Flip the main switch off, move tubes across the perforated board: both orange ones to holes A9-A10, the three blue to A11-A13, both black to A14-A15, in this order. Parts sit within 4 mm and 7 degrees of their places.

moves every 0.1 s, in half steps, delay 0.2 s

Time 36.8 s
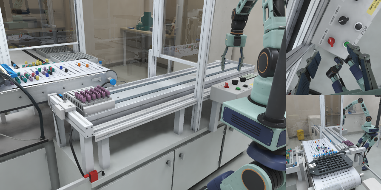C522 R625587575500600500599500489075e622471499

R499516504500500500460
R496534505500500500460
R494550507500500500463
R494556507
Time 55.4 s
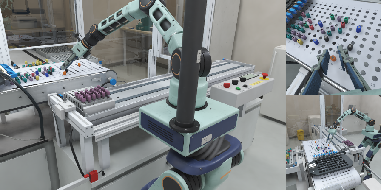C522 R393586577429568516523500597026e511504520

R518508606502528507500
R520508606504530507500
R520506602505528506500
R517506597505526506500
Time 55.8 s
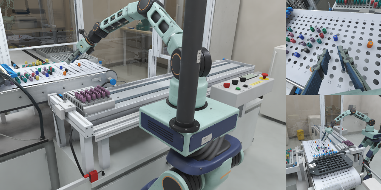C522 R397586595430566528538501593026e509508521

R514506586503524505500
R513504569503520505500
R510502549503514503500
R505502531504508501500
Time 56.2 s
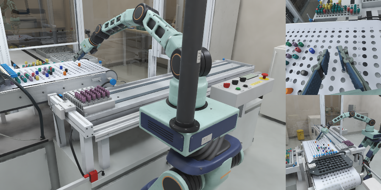C522 R401588616435563543555501583026e503519523

R502502515502506501500
hold
hold
R500510500
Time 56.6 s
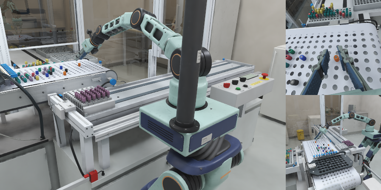C522 R401588620436562546559500581026e502522523

R499520502
R499528504
R499530504
R499526502
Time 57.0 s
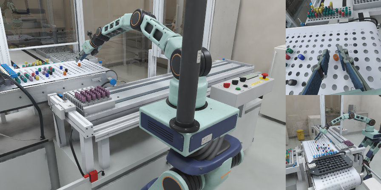C522 R401592621436562546559500581026e501524524

R500520500500502500500
hold
R500502500
hold
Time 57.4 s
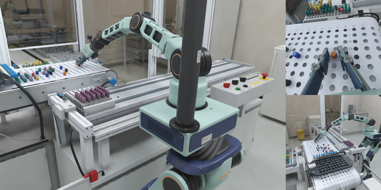C522 R401596621437562547559500580026e501526524

R500500500500500500485
hold
hold
hold
hold
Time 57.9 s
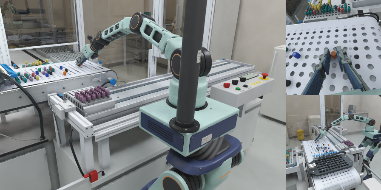C522 R401596621437562547560500580015e501526524

R500500500500500500495
R500492500
R500476500
R500452500
R500432500
R501420498
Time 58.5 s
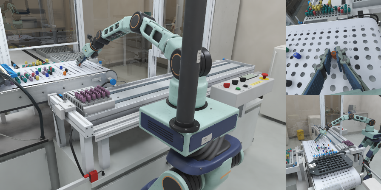C522 R401592621437562547560500580015e501523524

R502418494500498500500
R500428479500488500500
R498448458500476500500
R497474441498468499500
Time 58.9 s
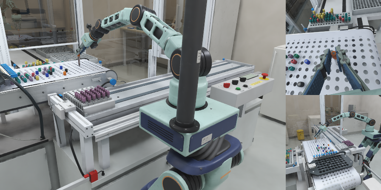C522 R401578620436562547559500581015e501517521

R495492432498462499500
R495500432500462500500
R496502430500460500500
R495502427498460499500
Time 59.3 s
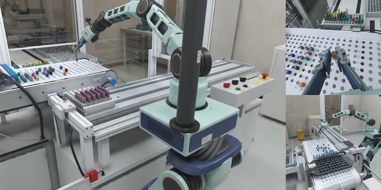C522 R401570607427562530538500593015e512510523

R496502430498462499500
R496504430498462499500
R498504430498462499500
R496512436500464500500
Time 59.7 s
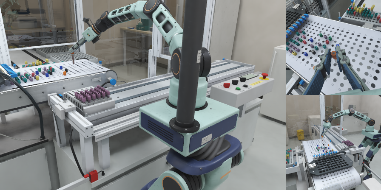C522 R400570592422562508510499599015e517511526

R497528447499470502500
R498536464498480501500
R499534483498490499500
R499520496
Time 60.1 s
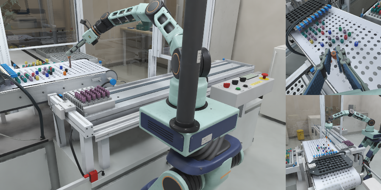C522 R399574579422561490486499599015e518516528

R501510498
hold
hold
hold
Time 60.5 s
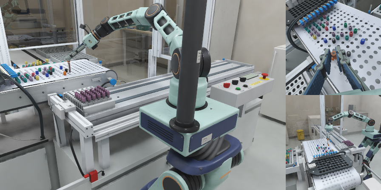C522 R399578578422562487484500599015e518517528

R499506502501500502500
R499514502501500504500
R499526502
R499532502499500502500
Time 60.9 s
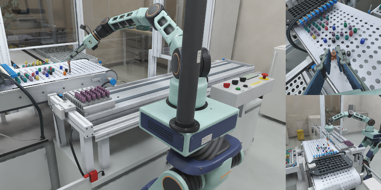C522 R399578578422561488484499599015e518518529

R500542500
R502550501
R502550501
R500544500
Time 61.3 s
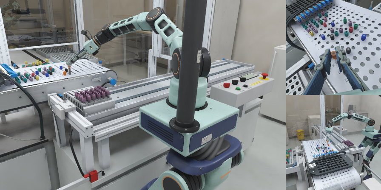C522 R399586578421560487484499599015e519522530

R500532500
R500520500
hold
hold
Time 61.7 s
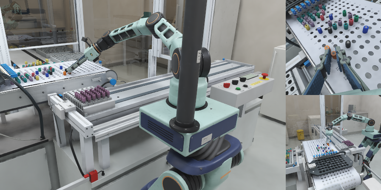C522 R399595578421560487484500599015e519527532

R500500500
hold
R500500500500500500511
hold
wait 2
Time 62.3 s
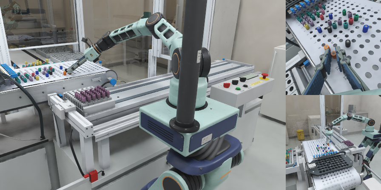C522 R399595578421560488484499599017e519527532

R500498500
R500486500
R498472499
R492454493500502500500
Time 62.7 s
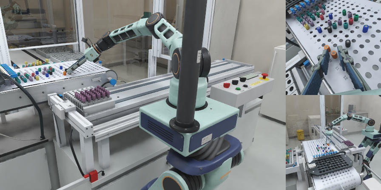C522 R399595578421560488484499599026e519527532

R477448487500506500500
R452466473500514500500
R428490462501520498500
R417504456501522498500
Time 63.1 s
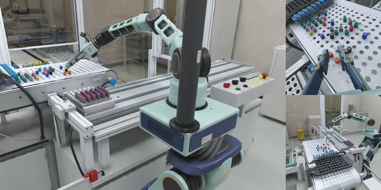C522 R396585577421560490488499599026e517519529

R421506457501522498500
R434506463500520500500
R448502472500516500500
R464502481500510500500
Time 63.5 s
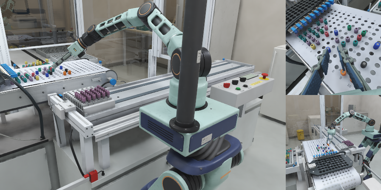C522 R381586568421561501501500600026e508515524

R476500489500506500500
R489500497
hold
hold
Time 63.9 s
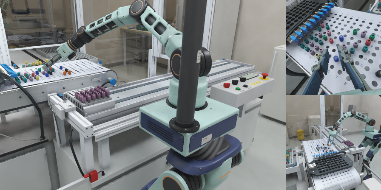C522 R372586564421561508510500600026e500513519

hold
hold
R500512500
R502524501
R502534501
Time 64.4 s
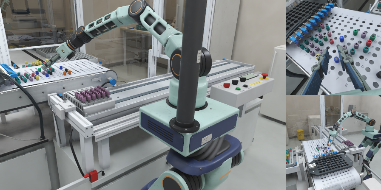C522 R372586564421561508510500600026e500513519

R500534500
R500530500
R500520500
hold
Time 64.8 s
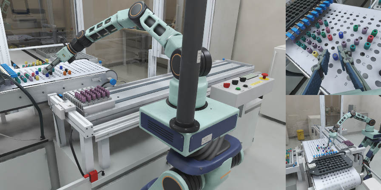C522 R372594563421561508510500600026e500517521

hold
hold
R500500500500500500485
hold
hold
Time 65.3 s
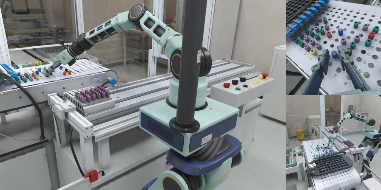C522 R372595564421561508510500600026e500518521

hold
hold
hold
R500492500500500500495
R500476500
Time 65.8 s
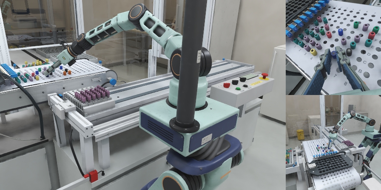C522 R372595564421561508510500600015e500518521

R500452500
R500430500
R502418501501500498500
R506416502
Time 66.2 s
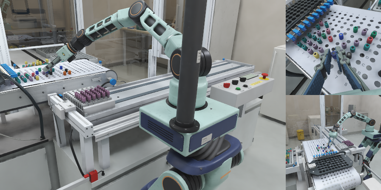C522 R372588564421561508510500600015e500515520

R521430513500496500500
R552450530500488500500
R576474546498482499500
R588492554498478499500
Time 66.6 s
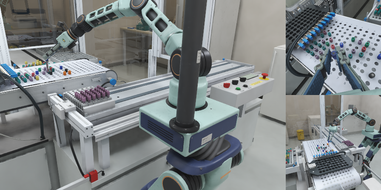C522 R377571566422562506506499600015e505505517

R590502554500478500500
R592504555500478500500
R579512544498482499500
R557530532498488499500
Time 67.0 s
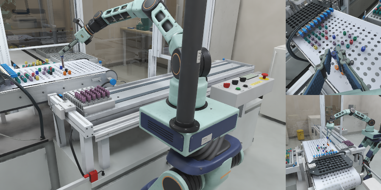C522 R394570577422562495493499600015e514509523

R534538521500492500500
R514532508
R504522501
hold
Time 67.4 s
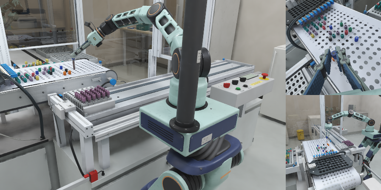C522 R405575583422562488484500599015e520516529

hold
hold
hold
R499508502499500502500
R499516504499500504500
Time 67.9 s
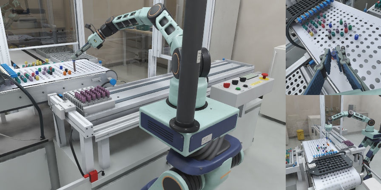C522 R405577583422562488484500599015e520518529

R499526504
R500532500
R501544498
R500550500
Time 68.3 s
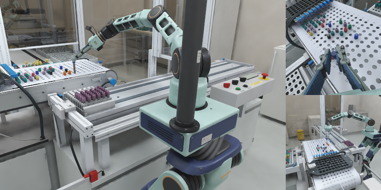C522 R405581583421560487484500599015e521521530

R499550502
R500544500
R502532501
R502518501
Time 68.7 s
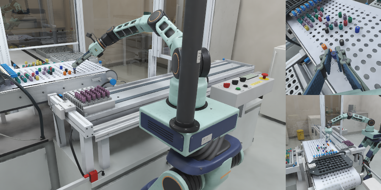C522 R405591583421560487484500599015e521526532

R500508500
hold
hold
hold
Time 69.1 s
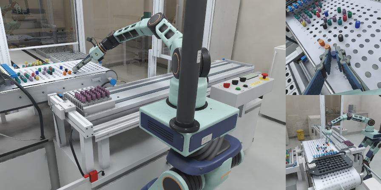C522 R405595583421560488484500599015e521528532

R500500500500500500511
hold
hold
hold
R500492500
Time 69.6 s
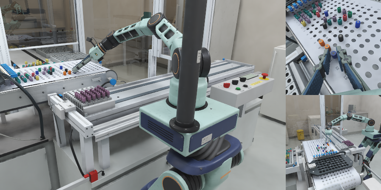C522 R405595583421560488484500599026e521528532

R500480500
R494462498
R484448497500504500500
R461454492499512502500
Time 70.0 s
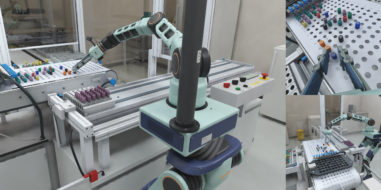C522 R405592583421560488485500599026e520525532

R431476486499520502500
R410496481501526502500
R405502482501528502500
R407504483501528502500
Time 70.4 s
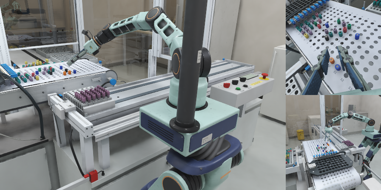C522 R394585581420560496495500600026e513520528

R405502484501528502500
R405502482501528502500
R407502483501530502500
R419502486501526502500
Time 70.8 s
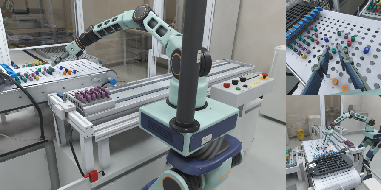C522 R374586577420559512515500599026e497519520

R431502488501522502500
R450502491501516502500
R466498494501512502500
R482500499
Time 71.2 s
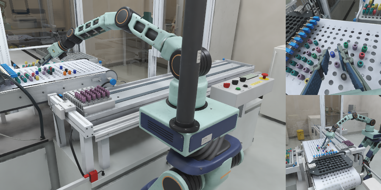C522 R359587574422558524530500595026e484521511

hold
hold
hold
hold
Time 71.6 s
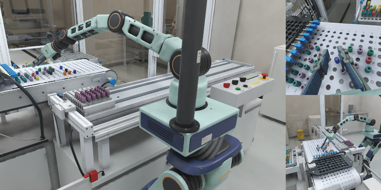C522 R354587573423557529535500594026e479523507

R500512500
R500524500
R502534501
R502536501
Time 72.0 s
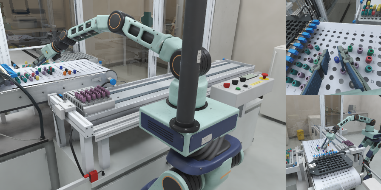C522 R354589573423557529535500594026e479524507

R500532500
R500520500
R502510501
hold
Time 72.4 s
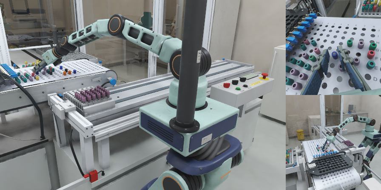C522 R354595573423557529535500594026e479528509

hold
R500500500500500500485
hold
hold
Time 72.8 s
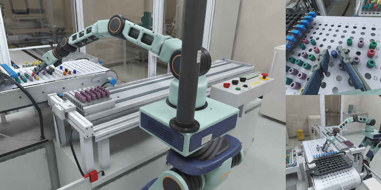C522 R354596573423557529535500594026e479528509

hold
R500496500
R500484500500500500496
R500466500500500500505
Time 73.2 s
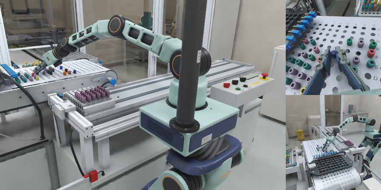C522 R354596573423557529535500594015e479528509

R500442500
R500424500
R502418499
R510422501
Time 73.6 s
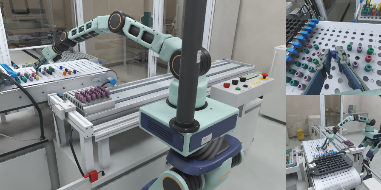C522 R354584573423557529535500594014e480522507

R537436509500492500500
R566460518501486498500
R587482524500480500500
R598496523498476499500
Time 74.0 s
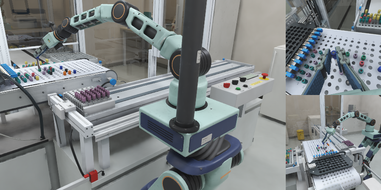C522 R360572575423557527532500595014e484514507

R603500525498476499500
R603500525498476499500
R603502525500476500500
R601504526498476499500
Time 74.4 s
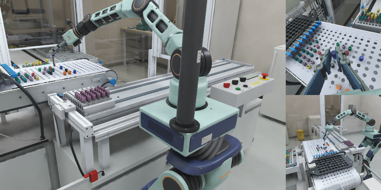C522 R383570580419558513515500599014e509508520

R601504526498476499500
R595506524500476500500
R574520518500482500500
R548534512498488499500
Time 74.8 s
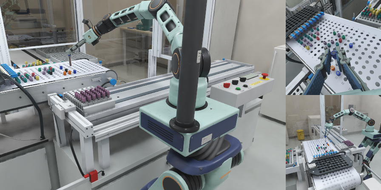C522 R404570586418557499498499600014e524511527

R525538506
R510530503500498500500
hold
R500504500
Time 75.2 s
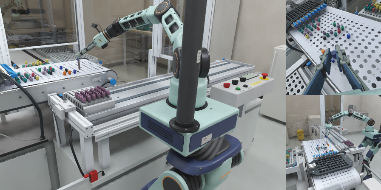C522 R411577587418557494493500600014e528516530

hold
R500500500
hold
R499506502499500502500
R501516502501500504500
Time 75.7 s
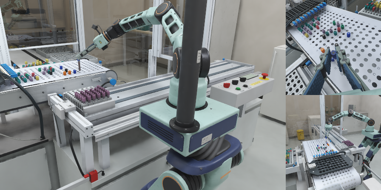C522 R411577587418557494493500600014e528516530

R501526502501500504500
R500534500
R500544500
R502552501
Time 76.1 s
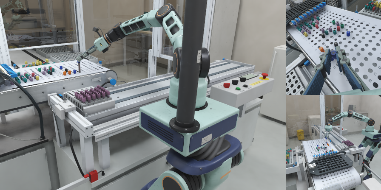C522 R411582588417556494493500600014e530519532

R502552501
R502544501
R500532500
R500518500
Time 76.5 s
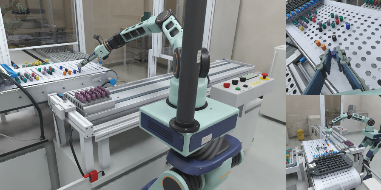C522 R411592588417555494493500600014e530524533

R500508500
hold
hold
R500502500500500500512
hold
